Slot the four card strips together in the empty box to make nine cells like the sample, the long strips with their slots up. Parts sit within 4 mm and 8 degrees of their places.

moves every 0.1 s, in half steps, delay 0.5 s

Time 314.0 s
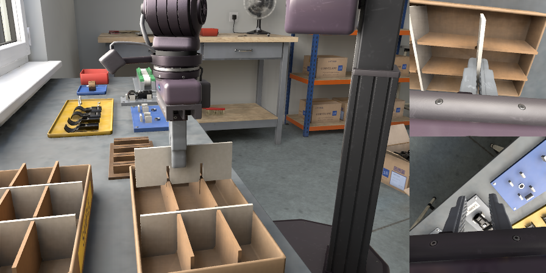C518 R491518556500600500462500408030e555405581 L493553378500600500477500597003e540430410

L503522500
L503518500
L501514502
L501508502
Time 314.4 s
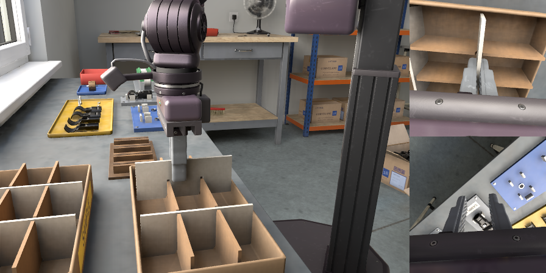C518 R491518556500600500462500408030e555405581 L493558378500600500477500597003e538433409

L504506502
hold
hold
hold
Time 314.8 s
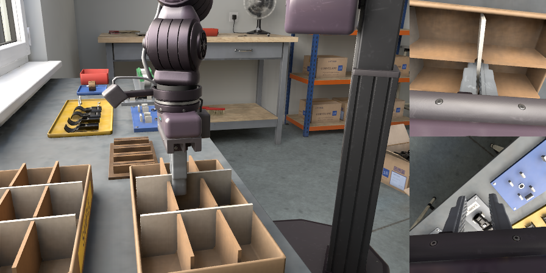C518 R491518556500600500462500408030e555405581 L493564378500600500477500597003e536437407

hold
L501500502500500500510
L501500502500500500505
hold
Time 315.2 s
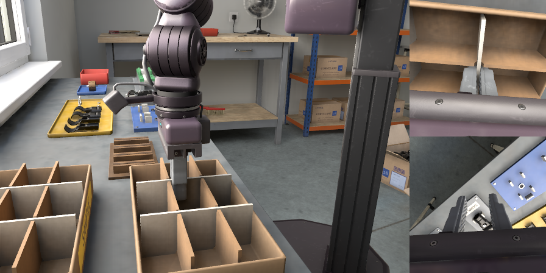C518 R491518556500600500462500408030e555405581 L493565378500600500477500597003e536438407

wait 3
L503494500500500500509
L503488500
L503480500500500500519
L501462502
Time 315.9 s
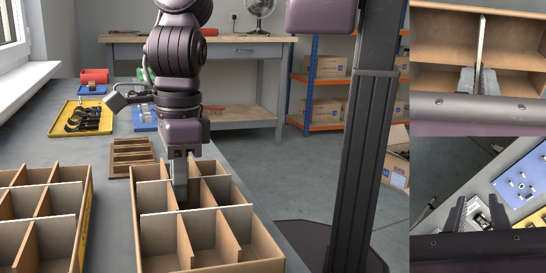C518 R491518556500600500462500408030e555405581 L493565378500600500477500597008e536438407

L503444503500500500540
L509428511500500500540
L516420523500500500540
L525422536500500500540
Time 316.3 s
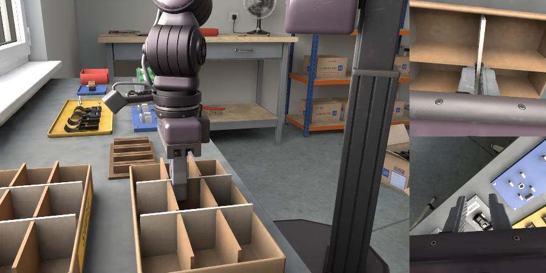C518 R491518556500600500462500408030e555405581 L493565378500600500477500597007e536437407

L534428547501500502540
L538440552501500502532
L537452550e545464525
L528468539
